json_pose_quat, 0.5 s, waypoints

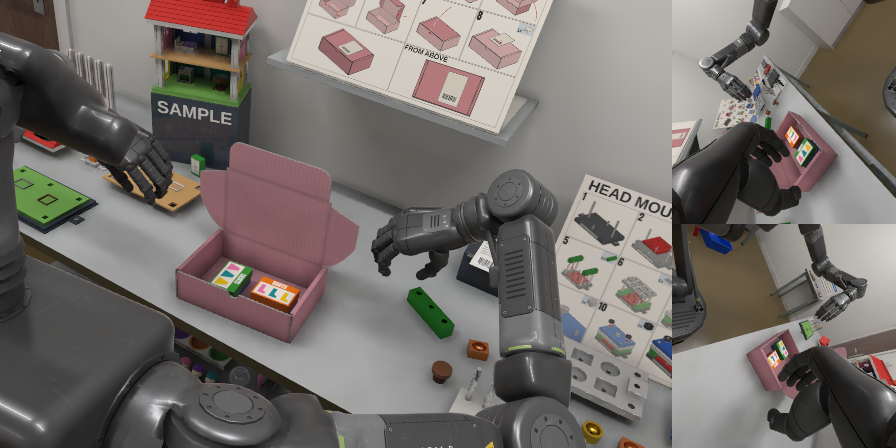R 511 -264 204, 31 17 -94, -32 94 7, 39, tips 15 21 124, 21 74 125, 4 76 125, -13 76 122, -27 78 109. L 468 188 205, 33 -13 -94, 17 98 -7, 41, tips 15 -19 125, 21 -76 125, 4 -76 125, -12 -76 122, -27 -78 109. Base. Camera -232 -383 793, 78 25 -58, 39 -91 13
{"right": {"position": [0.511, -0.264, 0.204], "rotation": [0.169, -0.156, 0.971, 0.062], "gripper": 0.039, "thumb": [0.015, 0.021, 0.124], "index": [0.021, 0.074, 0.125], "middle": [0.004, 0.076, 0.125], "ring": [-0.013, 0.076, 0.122], "little": [-0.027, 0.078, 0.109]}, "left": {"position": [0.468, 0.188, 0.205], "rotation": [0.170, 0.078, 0.981, -0.051], "gripper": 0.041, "thumb": [0.015, -0.019, 0.125], "index": [0.021, -0.076, 0.125], "middle": [0.004, -0.076, 0.125], "ring": [-0.012, -0.076, 0.122], "little": [-0.027, -0.078, 0.109]}, "base": [0.000, 0.000, 0.000]}

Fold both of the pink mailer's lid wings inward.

{"right": {"position": [0.584, -0.172, 0.201], "rotation": [0.273, -0.411, 0.857, 0.146], "gripper": 0.042, "thumb": [0.015, 0.018, 0.124], "index": [0.021, 0.076, 0.126], "middle": [0.004, 0.075, 0.125]}, "left": {"position": [0.575, 0.173, 0.201], "rotation": [0.276, 0.394, 0.865, -0.139], "gripper": 0.042, "index": [0.021, -0.076, 0.126], "little": [-0.028, -0.078, 0.109]}}
